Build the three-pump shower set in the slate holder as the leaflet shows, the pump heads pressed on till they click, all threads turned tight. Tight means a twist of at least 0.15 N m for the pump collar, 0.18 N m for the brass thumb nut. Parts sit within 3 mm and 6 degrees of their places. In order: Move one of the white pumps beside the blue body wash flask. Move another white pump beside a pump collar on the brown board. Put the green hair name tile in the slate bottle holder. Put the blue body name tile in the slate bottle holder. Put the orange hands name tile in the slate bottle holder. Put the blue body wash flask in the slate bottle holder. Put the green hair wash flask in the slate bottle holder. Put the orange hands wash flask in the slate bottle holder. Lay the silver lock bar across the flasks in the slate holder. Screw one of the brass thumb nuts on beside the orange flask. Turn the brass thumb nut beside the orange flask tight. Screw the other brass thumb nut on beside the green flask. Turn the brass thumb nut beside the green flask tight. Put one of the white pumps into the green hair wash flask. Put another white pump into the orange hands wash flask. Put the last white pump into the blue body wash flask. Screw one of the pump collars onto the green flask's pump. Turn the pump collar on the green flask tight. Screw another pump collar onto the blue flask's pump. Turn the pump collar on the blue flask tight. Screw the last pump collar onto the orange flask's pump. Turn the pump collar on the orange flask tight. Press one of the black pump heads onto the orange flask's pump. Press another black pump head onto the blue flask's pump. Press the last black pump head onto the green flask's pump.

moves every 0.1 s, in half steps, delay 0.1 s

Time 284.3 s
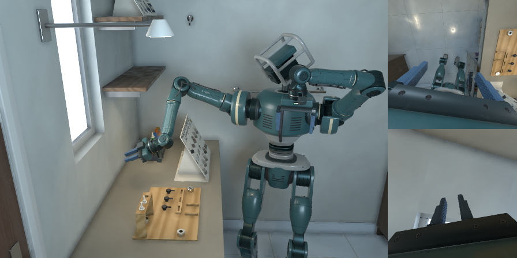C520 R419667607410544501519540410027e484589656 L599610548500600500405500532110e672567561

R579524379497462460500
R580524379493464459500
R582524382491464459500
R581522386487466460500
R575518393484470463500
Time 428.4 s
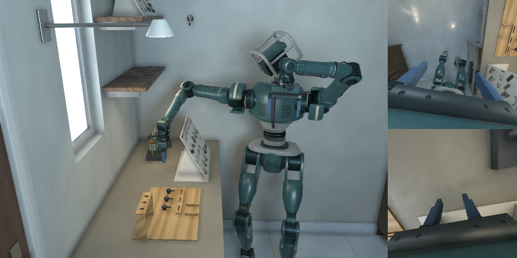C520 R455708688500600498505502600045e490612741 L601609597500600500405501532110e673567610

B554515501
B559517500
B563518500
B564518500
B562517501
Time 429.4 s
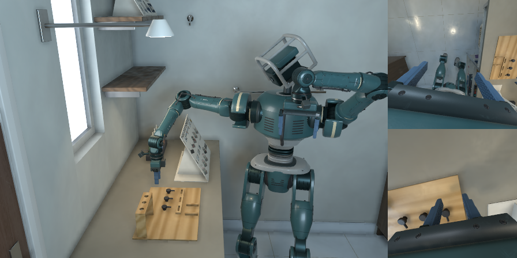C520 R452708625500600499505501600045e487612678 L599610534500600500405500532110e671567548

B513504500
hold
hold
hold
hold
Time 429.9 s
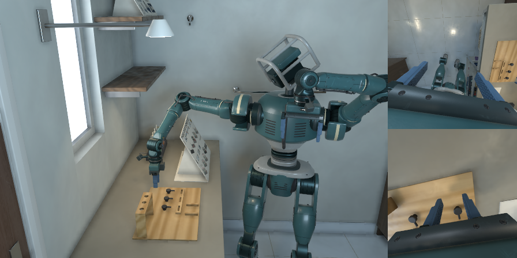C520 R452707618500600499505501600045e487612671 L599610527500600500405500532110e671567541

hold
hold
hold
R515500499
R531500499
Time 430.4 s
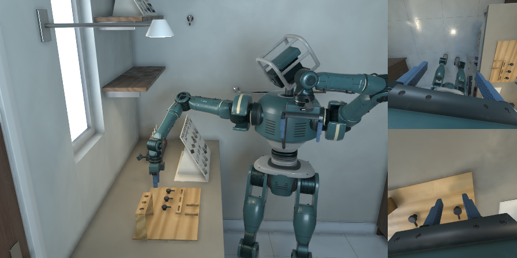C520 R452708618500600499505501600045e487612671 L598610527500600500405500532110e671567541

R551498500
R562498499
R556500499500502498500
R541500500
R520500501
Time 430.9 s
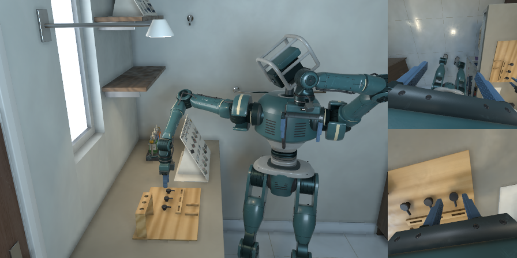C520 R466707618500600499506501600045e489610675 L599610527500600500405500532110e671567541

R506500499
hold
hold
R500508500
R500516500
R500530500
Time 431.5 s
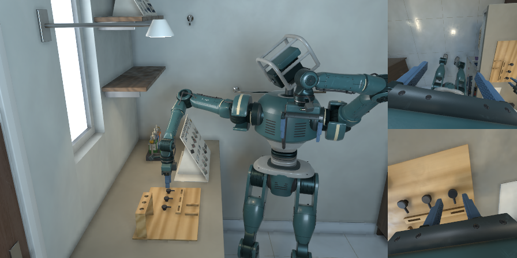C520 R467708618500600499506501600045e489609675 L598610527500600500405500532110e671567541

R500538502
R500540502
R500534500
R500524500
R500512502502500500460
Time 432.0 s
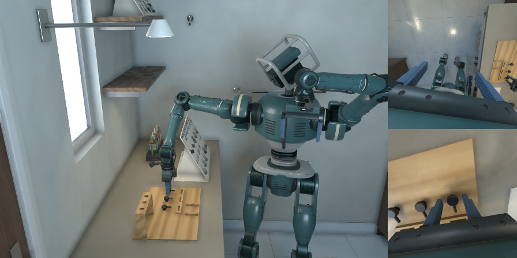C520 R467718618500600499506501600045e486612670 L598610527500600500405500532110e671567541

R500504500500498500460
R500502498500500500461
hold
R500500500500500500500
hold
hold
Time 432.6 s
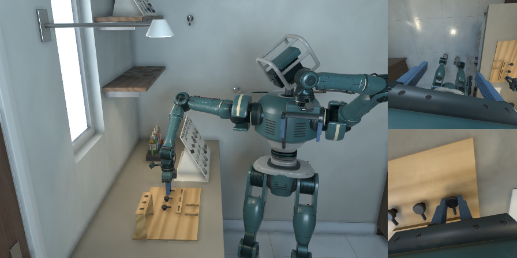C520 R467719618500600500505500600024e486612669 L598610527500600500405500532110e671567541

R502492500
R500484500
R499470504
R495460513e519490533
R486454540
R477454567
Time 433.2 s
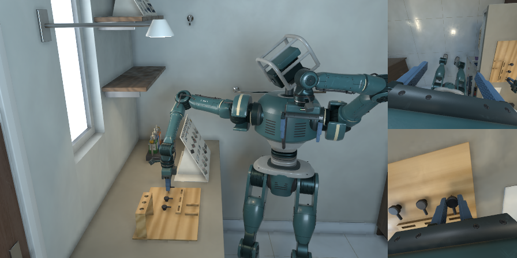C520 R467713619500600500505500600024e488611673 L598610527500600500405500532110e671567541

R467452591
R462452606500498500500
R460452614e555476555
R460452614e552482548
R460452614e550486541
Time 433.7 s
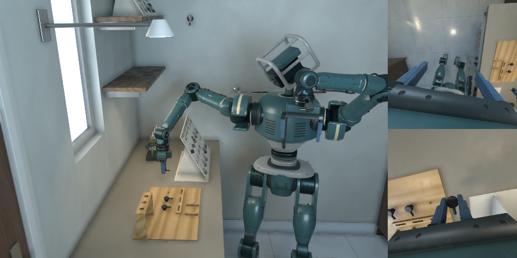C520 R458700643500600499505501600024e501603688 L598610527500600500405500532110e671567541

R460452612e541492533
R460454612e536496528
R460454612e526498519
R461454608e518502513
R465458601e510506509
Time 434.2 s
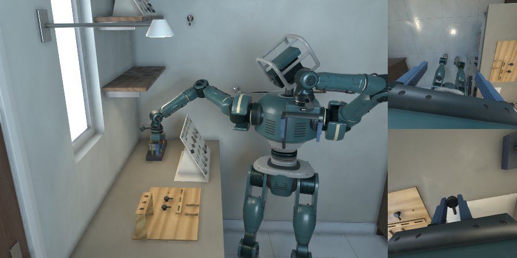C520 R448687674500600499505502600024e512601697 L598610527500600500405500532110e671567541

R473468576
R482480549
R490490522502498500500
hold
R500500500
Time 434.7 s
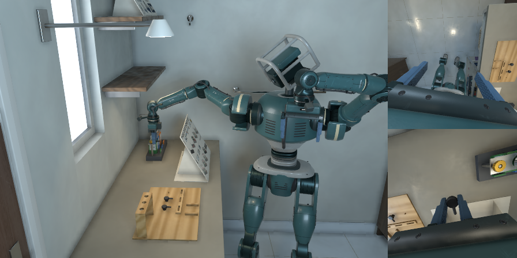C520 R441680691500600499504501600024e513602698 L598610527500600500405500532110e671567541

hold
B499500500
B494498500
B484495500
B472492500
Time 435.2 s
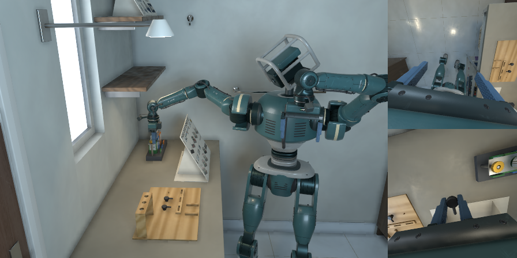C520 R441679693499600499504501600024e513602699 L599610528500600500405500532110e671567541

B461489500
B453486500
B446484500
B441483501
B437482501
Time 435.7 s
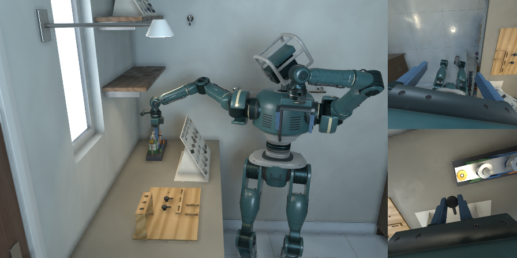C520 R442680718500600499504501600024e513602721 L599610553500600500405500532110e672567564

B436481500
B438482500
B442483500
B448485500
B455487500
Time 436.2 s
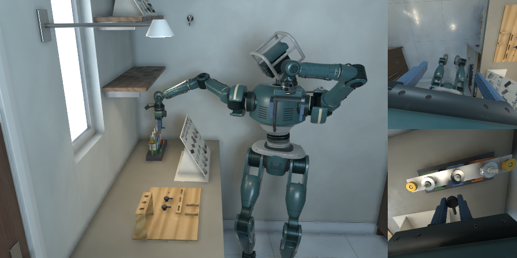C520 R443680752499600499504501600024e514602756 L600610589500600500405500531110e673567599

B464489501
B474492501
B486496500
hold
hold
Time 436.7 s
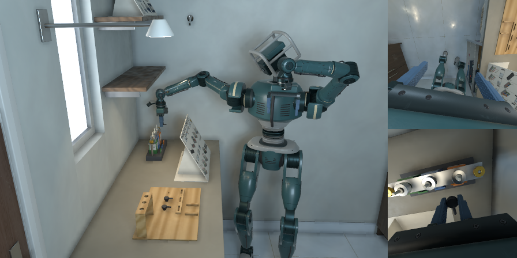C520 R443680768499600499503501600024e515602774 L601609604500600500405501531110e673567617

hold
hold
hold
hold
hold
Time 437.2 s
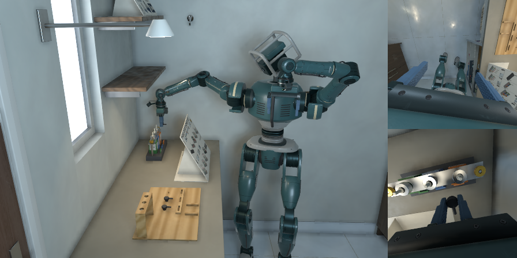C520 R443680767499600499503501600024e515602774 L601610603500600500405500531110e673567617

hold
hold
R492496506
R480492514
R466490520
R458490529
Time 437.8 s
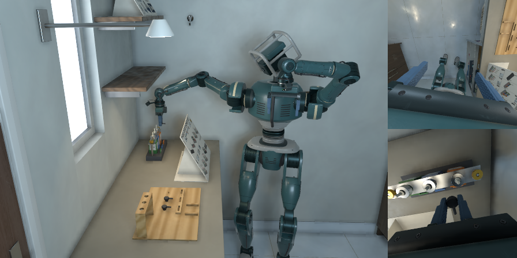C520 R441679769500600499503501600024e513602773 L601610603500600500405500531110e673567617

R463492526500500500500
R472496520
R485498511
R495500503500500500500
hold
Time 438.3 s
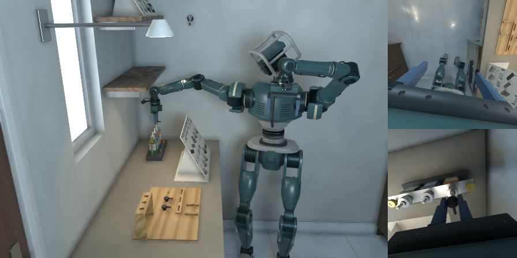C520 R433677774500600499503501600024e506606768 L601610603500600500405500531110e673567617

hold
R498502501500500490500
R497506503499500477500
R496510499499500473500
R496508499500500475500
R500506498501500486500
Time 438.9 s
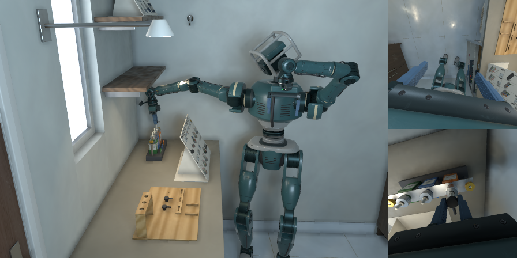C520 R433678774513599498503502600024e498610760 L601610603500600500405500531110e673567617

R502504499
R503502503
R503504503
R504504501500500508500
R504502501500500516500
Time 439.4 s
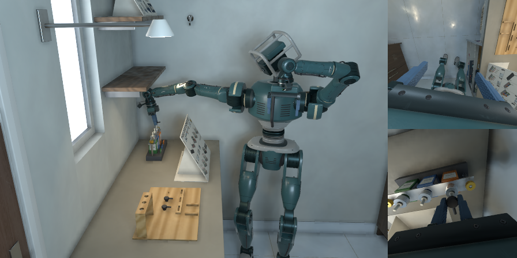C520 R433680774519598498503501600024e494613755 L601610603500600500405500531110e673567617

R504500501501500523500
R502500500500500525500
R502500500500500516500
R500502500500500506500
hold
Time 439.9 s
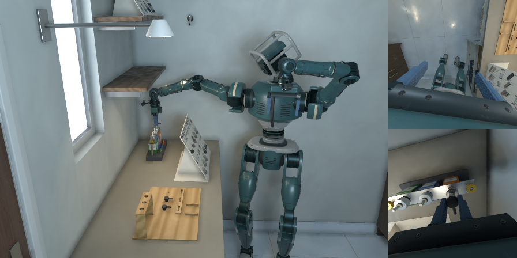C520 R433680774501600499503501600024e505607767 L601610603500600500405500531110e673567617

R498504500
hold
hold
hold
R500504500
R500508500
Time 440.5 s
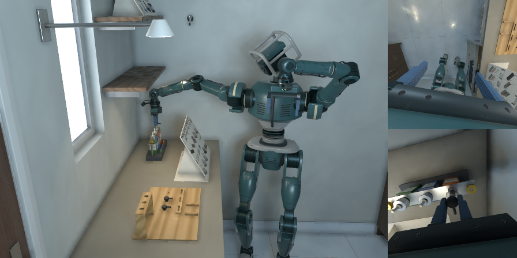C520 R433681774500600499503501600024e505607767 L601610603500600500405500531110e673567617

R500514500
R500520500
R498524500500500500500
R498526500e500518502
Re500516502
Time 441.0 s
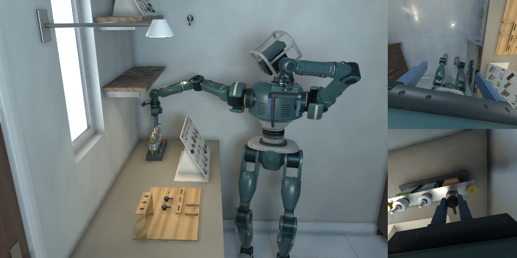C520 R433682774499600499504501600024e505608767 L602610603500600500405500531110e673567617

hold
R498520500
R498512500
R500504500
R500498500
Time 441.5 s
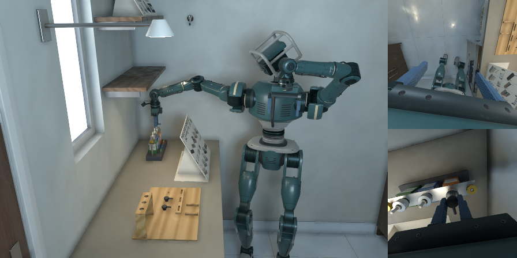C520 R433682774500600499504501600024e505608768 L601610603500600500405500531110e674567617

R500496500
hold
hold
R500498500500500500513
R500500500
hold
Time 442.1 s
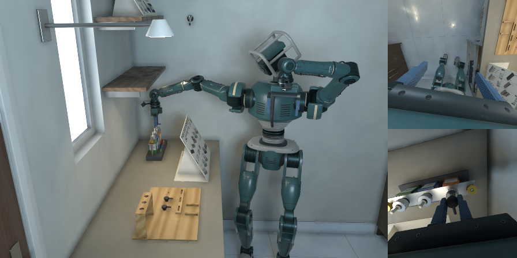C520 R433681774500600499503501600028e506608768 L601610603500600500405500531110e673567617

R500500500498500500509
R500494500
R500484498500500500500
R509470496
R519462488
